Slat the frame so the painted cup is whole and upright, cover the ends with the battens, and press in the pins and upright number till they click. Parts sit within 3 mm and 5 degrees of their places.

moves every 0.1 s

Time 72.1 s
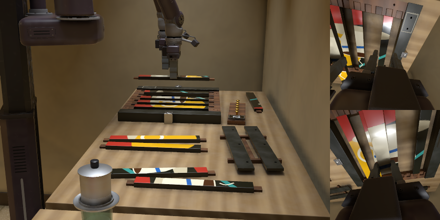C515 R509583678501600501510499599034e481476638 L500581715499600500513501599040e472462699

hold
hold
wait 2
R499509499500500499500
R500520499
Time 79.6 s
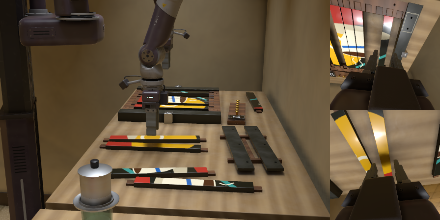C515 R492603555501600499490500401041e504477551 L500581715499600500513500599040e472462699

R500519500
R500520500
R500517500
R499513500
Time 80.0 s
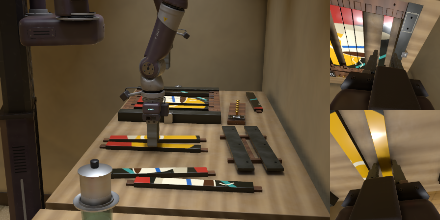C515 R492612555501600500490500401042e505486550 L500581715499600500513500599040e472462699

R499507500
R499502500
R499500500
R499500500500501500460
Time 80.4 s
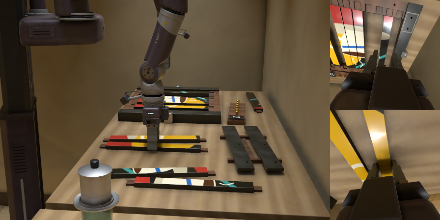C515 R492614555501600500490500401042e505488550 L500581715499600500513500599040e472462699

R499499500500501500460
R499499500500500500460
R499499500500499500490
R499499500500500500490
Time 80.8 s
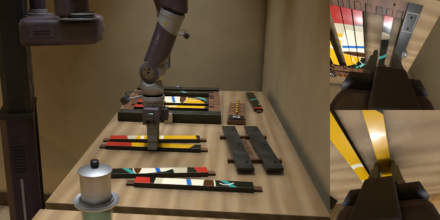C515 R492614555501600500490500401034e505489550 L500581715499600500513500599040e472462699

R499499500500500500490
hold
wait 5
Re506501499 Le500501499
R499496500
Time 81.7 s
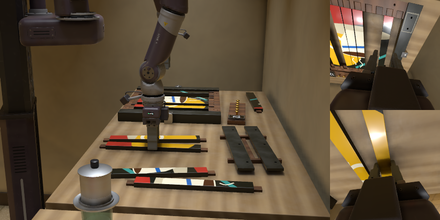C515 R492614555501600500490500401034e506489550 L500581715499600500513500599040e472462699

R500490500
R500480501
R499467503
R500458511
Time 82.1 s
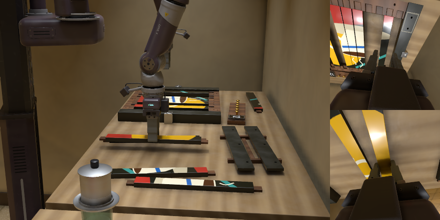C515 R492605555501600499489500401034e506480551 L500581715499600500513500599040e472462699

R502454525
R504461539
R506474551
R508485558
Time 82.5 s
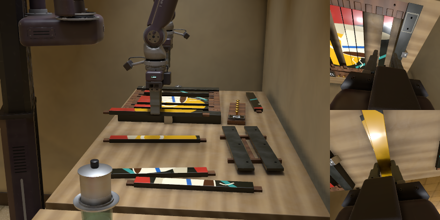C515 R495589571501600499489499401034e505463572 L500581715499600500513500599040e472462699

R508492561
R508495561
R508495560
R508495560
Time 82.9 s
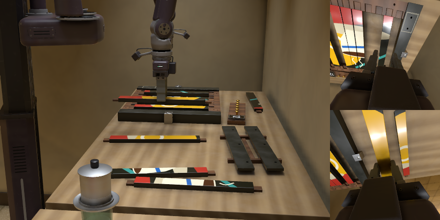C515 R499586599501600499489499401034e499459599 L500581715499600500513500599040e472462699

R509496560
R508496552
R506496538
R505497525
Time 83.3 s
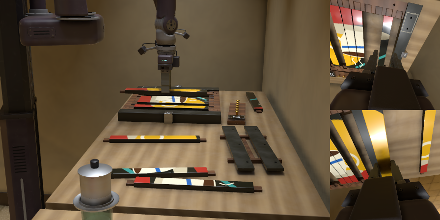C515 R502585621501600500489500401034e493458614 L500581715499600500513501599040e472462699

R504498519
R503498518
R502498519
R502498524
